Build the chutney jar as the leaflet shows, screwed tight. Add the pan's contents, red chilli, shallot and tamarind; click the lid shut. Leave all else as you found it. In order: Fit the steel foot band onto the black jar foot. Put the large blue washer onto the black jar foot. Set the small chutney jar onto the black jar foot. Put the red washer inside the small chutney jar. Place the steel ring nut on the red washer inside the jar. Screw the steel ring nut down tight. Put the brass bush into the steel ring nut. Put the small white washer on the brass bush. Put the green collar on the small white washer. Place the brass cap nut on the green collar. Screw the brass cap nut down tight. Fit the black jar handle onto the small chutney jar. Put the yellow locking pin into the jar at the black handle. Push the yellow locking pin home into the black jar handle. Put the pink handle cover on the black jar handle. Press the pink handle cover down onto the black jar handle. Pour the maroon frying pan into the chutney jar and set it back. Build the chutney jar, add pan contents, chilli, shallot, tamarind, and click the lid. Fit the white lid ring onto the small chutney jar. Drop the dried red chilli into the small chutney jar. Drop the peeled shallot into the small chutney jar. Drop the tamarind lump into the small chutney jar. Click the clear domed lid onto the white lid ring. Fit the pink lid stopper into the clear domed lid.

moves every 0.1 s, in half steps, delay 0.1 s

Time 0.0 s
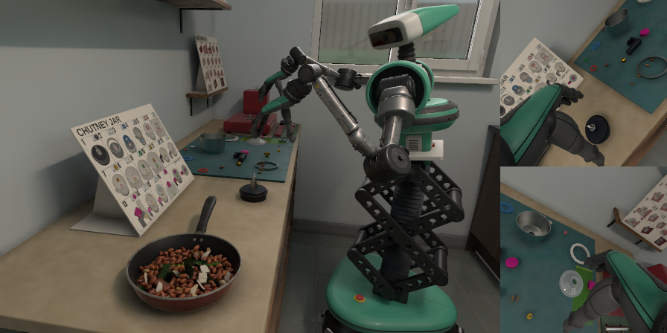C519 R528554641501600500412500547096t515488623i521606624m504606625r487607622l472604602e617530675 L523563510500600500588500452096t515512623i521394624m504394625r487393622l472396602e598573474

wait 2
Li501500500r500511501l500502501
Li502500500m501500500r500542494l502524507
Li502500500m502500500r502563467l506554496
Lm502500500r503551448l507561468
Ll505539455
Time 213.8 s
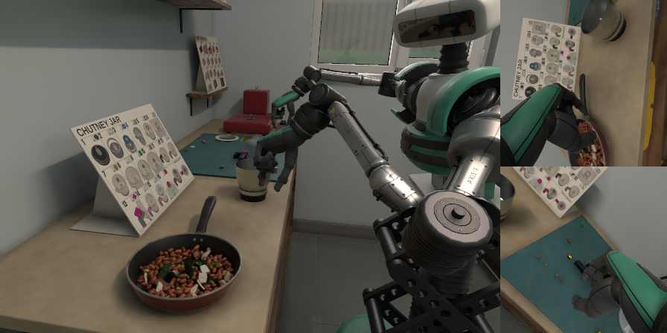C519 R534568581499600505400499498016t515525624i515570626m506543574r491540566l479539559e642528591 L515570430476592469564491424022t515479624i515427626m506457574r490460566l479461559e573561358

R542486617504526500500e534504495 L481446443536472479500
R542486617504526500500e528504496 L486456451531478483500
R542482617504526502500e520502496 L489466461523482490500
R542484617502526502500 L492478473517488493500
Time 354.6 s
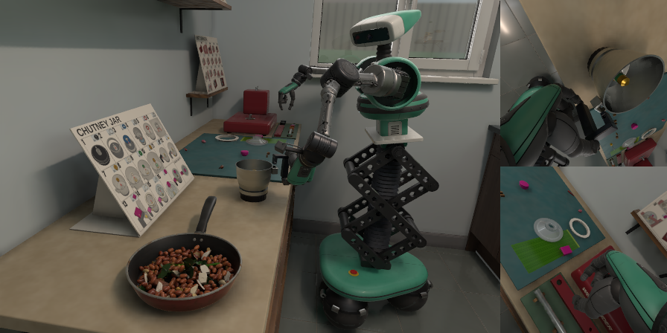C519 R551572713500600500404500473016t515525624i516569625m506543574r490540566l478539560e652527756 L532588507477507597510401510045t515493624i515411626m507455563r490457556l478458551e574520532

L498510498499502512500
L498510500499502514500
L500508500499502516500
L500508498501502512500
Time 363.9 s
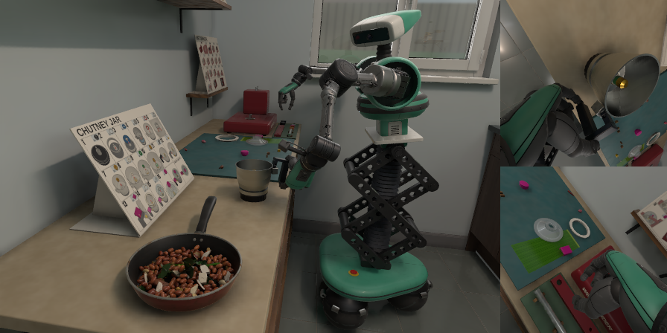C519 R551572713500600500404500473016t515525624i516569625m506543574r490540566l478539560e652527756 L532591506477512597522404517045t515493624i515411626m507455563r490457556l478458551e573520533

L500502502502502500500
L500502502506502502500
L502502500508500501500
L500502498508500501500
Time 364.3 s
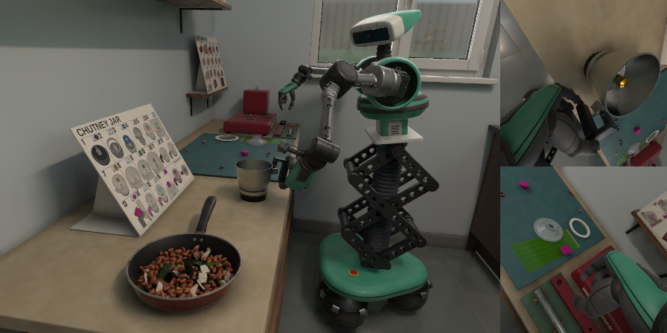C519 R551572713500600500404500473016t515525624i516569625m506543574r490540566l478539560e652527756 L532591507478509597522404514045t515493624i515411626m507455563r490457556l478458551e573521532

L500504500506500500500
L500502502504500498500
L500500500504500498500
L500500500
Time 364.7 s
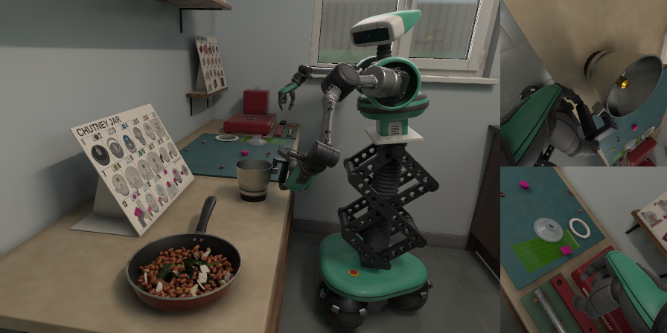C519 R551572713500600500404500473016t515525624i516569625m506543574r490540566l478539560e652527756 L532592507478505597522403510045t515493624i515411626m507455563r490457556l478458551e574523531

hold
hold
L500498500502500496500
L502498500503500490500
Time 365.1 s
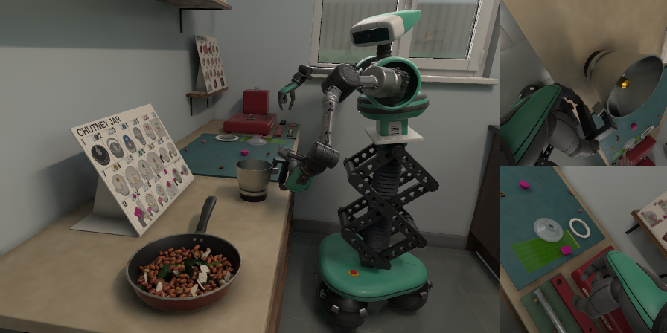C519 R551572713500600500404500473016t515525624i516569625m506543574r490540566l478539560e652527756 L532592507478505598521403509045t515493624i515411626m507455563r490457556l478458551e574524530

L502498500505500486500
L502498500505500484500
L502498500503500486500
L502500502501500488500
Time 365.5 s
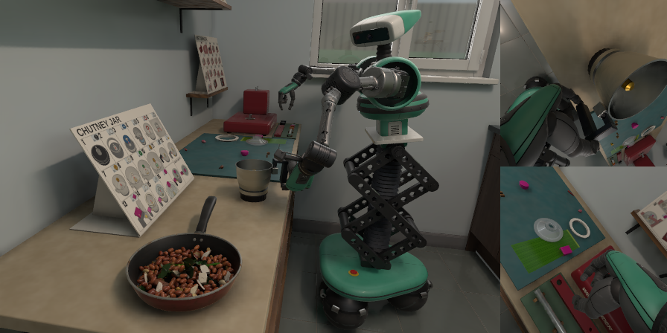C519 R551572713500600500404500473016t515525624i516569625m506543574r490540566l478539560e652527756 L532592507479504598511401506045t515493624i515411626m507455563r490457556l478458551e575525530

L500502502501500490500
L500504500502500494500t500477498
L500506500502500496500
L500508500
